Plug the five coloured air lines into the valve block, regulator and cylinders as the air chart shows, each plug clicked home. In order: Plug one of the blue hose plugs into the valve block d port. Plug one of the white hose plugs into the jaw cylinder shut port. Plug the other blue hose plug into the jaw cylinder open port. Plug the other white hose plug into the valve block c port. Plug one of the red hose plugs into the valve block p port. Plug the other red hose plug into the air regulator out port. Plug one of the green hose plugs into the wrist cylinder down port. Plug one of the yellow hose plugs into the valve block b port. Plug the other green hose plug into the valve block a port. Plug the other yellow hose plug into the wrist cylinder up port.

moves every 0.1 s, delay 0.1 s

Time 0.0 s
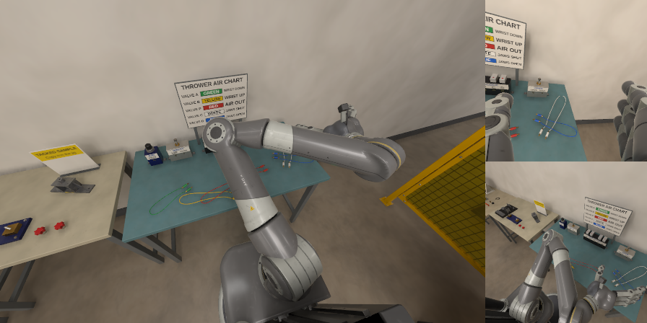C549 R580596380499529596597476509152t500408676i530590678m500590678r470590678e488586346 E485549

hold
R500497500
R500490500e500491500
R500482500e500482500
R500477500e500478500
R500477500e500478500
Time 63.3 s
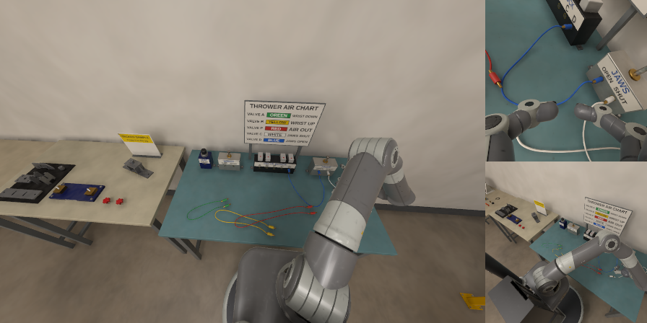C549 R637705376449568552546470584020t500477658i530625656m500521660r470625657e599592330 E506549

R507500491497482502500
R506501491497482501500
R505502491497483501500
R505505490497483501500
R506509489497483501500e513526496
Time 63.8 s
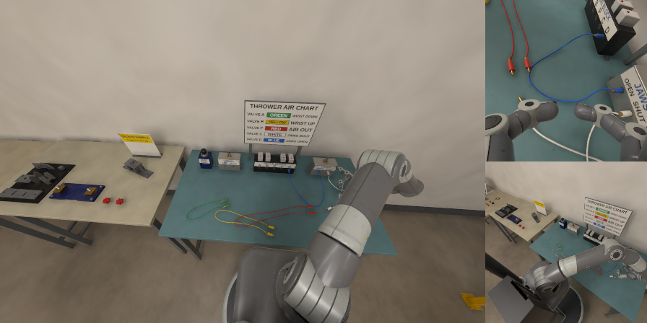C549 R640706370434570528515477596020t500477658i530625656m500521660r470625657e608602326 E506549

R505512488497483500500e511527498
R504514487497483500500e510527497
R504515487497483500500
R504516487497483499500
R504515488498485499500
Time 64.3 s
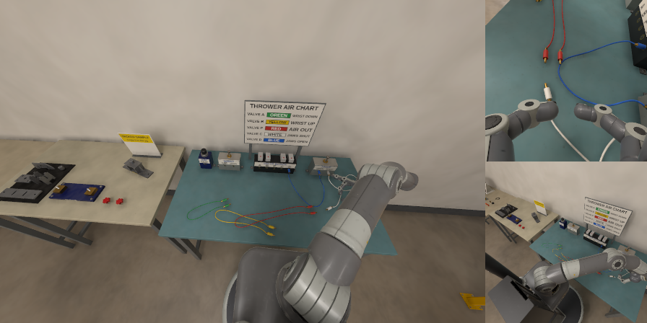C549 R643714363429571500483482597020t500477658i530625656m500521660r470625657e613617325 E506549

R502512490498487500500
R501509492498491500500
R501506495499494499500
hold
hold
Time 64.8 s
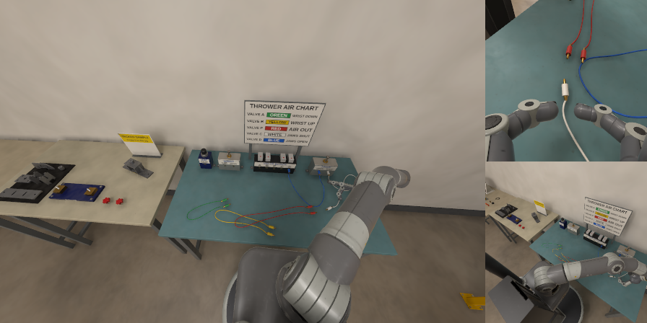C549 R644718359431571488467484593020t500477658i530625656m500521660r470625657e615624324 E506549

hold
R498504500500499500500
R494508500500498500500
R488514501499496501500
R485518501499495501500
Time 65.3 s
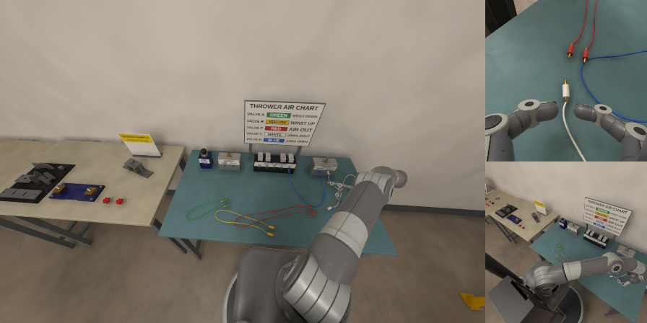C549 R641721359431571485464485592020t500477658i530625656m500521660r470625657e614626325 E506549

R484519501500495500500
R485517500500495500500
R489514499
R494511499
R497506498
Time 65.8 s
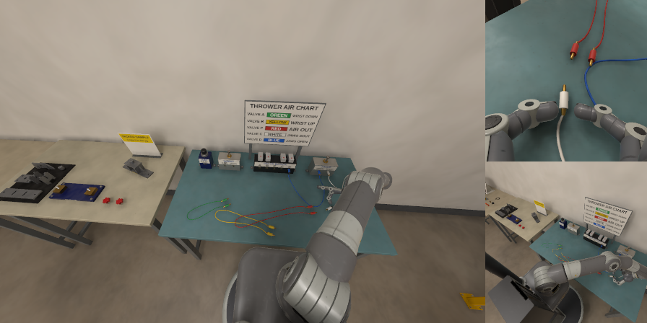C549 R634730358432570480458485590020t500477658i530625656m500521660r470625657e610629328 E506549

R497503498
hold
R500501500
hold
hold
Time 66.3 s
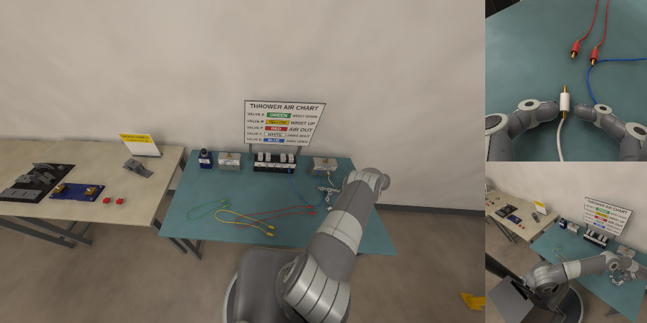C549 R634731358432570480459485590020t500477658i530625656m500521660r470625657e610629329 E506549

Rt500505500m500496500
R500499500t500506500m500495500
Rm500495500
Rt500504500m500495500
Rt500503500m500495500
Rt500503500m500495500
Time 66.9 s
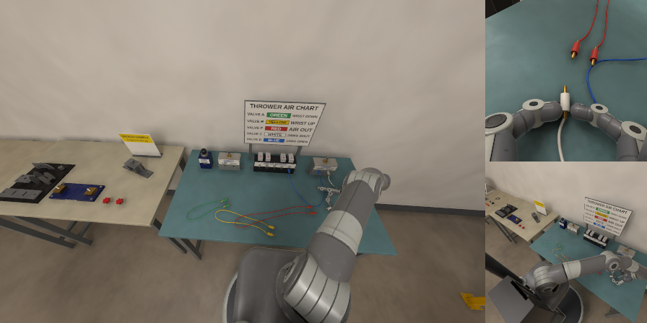C549 R634731358432570480459485590008t500483658i530625656m500515660r470625657e610628329 E506549

Rt500504500m500495500
Rt500506496i500497503m500488494r500497503
Rt500514491i500493506m500477485r500493506
Rt500520486i500493506m500468476r500493506
Ri500492506r500492506
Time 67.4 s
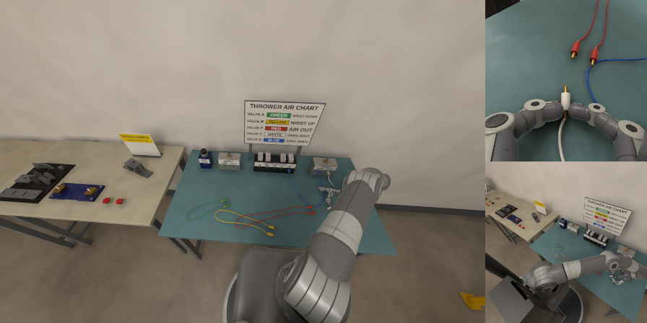C549 R634731358432570480459485590005t500484659i530621660m500513661r470621660e610628329 E506549

Ri500492506r500492506
Rt500521485i500492506r500492506
Ri500492505m500468476r500492505
Ri500492505r500492505
R500500500i500492505r500492505
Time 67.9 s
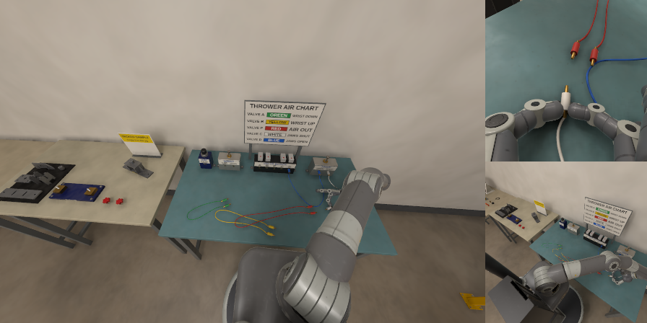C549 R634731358432570481459485590005t500484660i530609669m500512661r470612667e610628329 E506549

Rt500522484i500492505r500492505
Ri500492504r500492505
R500501499
Rr500492505
R500498499i500496501r500492505e497498504
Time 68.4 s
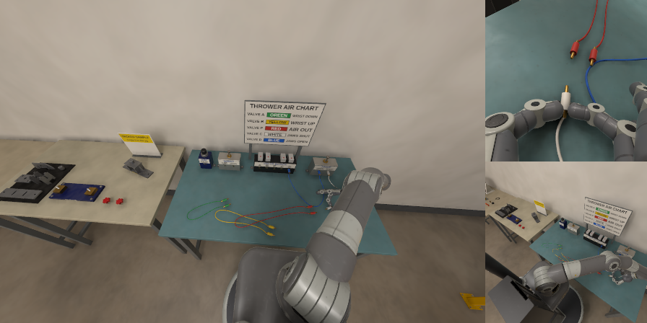C549 R634731358432570481459484590005t500484660i530598675m500512661r470609669e610628328 E506549

R499494499e495495506
R498489501499501500500r500492504
R496485503500503500500
R492483504501507500500r500496502
R488483506501511500500r500495502
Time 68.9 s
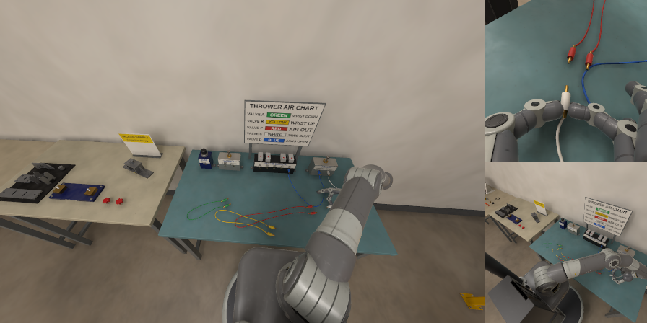C549 R632726359431571484462484591005t500484660i530594676m500512661r470599674e607620331 E506549

R485485507501515500500
R482488508502517501500
R481489509503517501500
R481489509503517500500e484472505
R480490510503518500500
